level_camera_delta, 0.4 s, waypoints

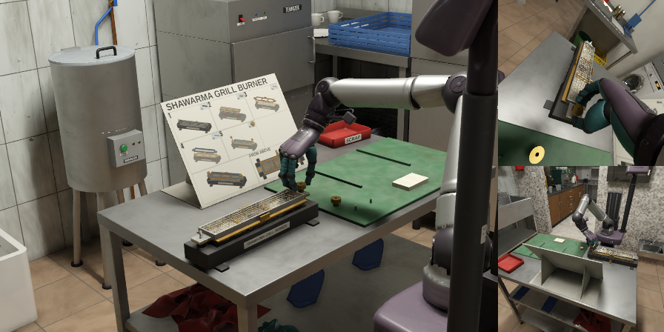R 98 658 1578, 0 100 0, -82 0 -57, 31, tips 15 24 125, 24 70 125, 6 70 125, -10 40 63, -22 40 58. Base. Camera 751, -2 36 93, 100 5 0

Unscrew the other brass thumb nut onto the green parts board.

R501501500500617500499t500500500i500500501m500500500r500500503l501500501 B500500500
